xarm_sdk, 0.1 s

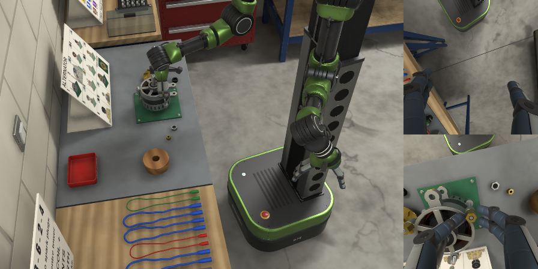R 515 -211 137, 2 5 -100, 29 96 6, 23, tips 0 -21 145, 12 20 147, -12 19 146. L 199 481 256, 0 0 -100, -81 59 0, 126, tips 0 75 145, 12 -74 147, -12 -74 147. Base. Camera 798 1129 1439, -20 -62 -76, -94 34 -3
right.set_servo_cartesian([514.8, -210.8, 137.0, 176.8, 0.5, 163.3])
right.set_gripper_position(156)
right.move_thumb(0.0, -20.8, 145.3)
right.move_index(11.5, 19.6, 146.6)
right.move_middle(-11.5, 19.5, 146.4)
left.set_servo_cartesian([198.9, 481.2, 256.0, -179.9, 0.0, -126.1])
left.set_gripper_position(850)
left.move_thumb(0.0, 75.2, 145.4)
left.move_index(11.5, -74.1, 146.5)
left.move_middle(-11.5, -74.1, 146.5)
base.move(0.0, 0.0, 0.0)

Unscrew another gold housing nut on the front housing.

right.set_servo_cartesian([513.6, -212.4, 137.3, 177.3, 0.2, 142.3])
right.set_gripper_position(91)
right.move_thumb(0.0, -15.9, 145.3)
right.move_index(11.5, 14.6, 146.6)
right.move_middle(-11.5, 14.4, 146.4)
left.set_servo_cartesian([198.6, 481.0, 256.1, -179.9, 0.0, -126.1])
base.move(0.1, 0.1, 0.0)
